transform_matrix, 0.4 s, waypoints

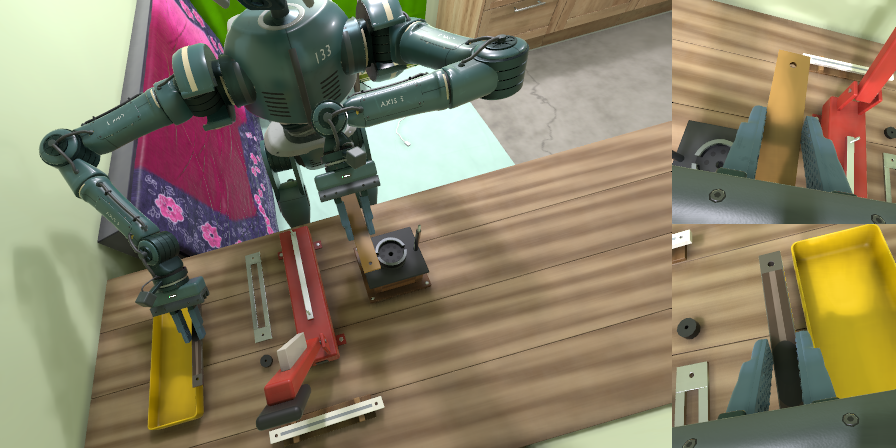R 517 -387 89, 72 -1 -69, -1 -100 1, 21. L 478 25 259, 75 -1 -66, -1 -100 0, 30. Base. Camera 782 -27 803, -52 2 -85, 25 96 -13
right matrix: 0.692 -0.009 0.722 0.517 0.000 -1.000 -0.012 -0.387 0.722 0.008 -0.692 0.089; gripper: 0.021
left matrix: 0.656 -0.014 0.755 0.478 -0.012 -1.000 -0.007 0.025 0.755 -0.004 -0.656 0.259; gripper: 0.030
base: 0.000 0.000 0.000

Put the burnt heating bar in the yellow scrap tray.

right matrix: 0.695 -0.017 0.719 0.538 0.000 -1.000 -0.023 -0.471 0.719 0.016 -0.695 0.071; gripper: 0.013
left matrix: 0.657 -0.014 0.754 0.478 -0.013 -1.000 -0.008 0.025 0.754 -0.005 -0.657 0.259; gripper: 0.022
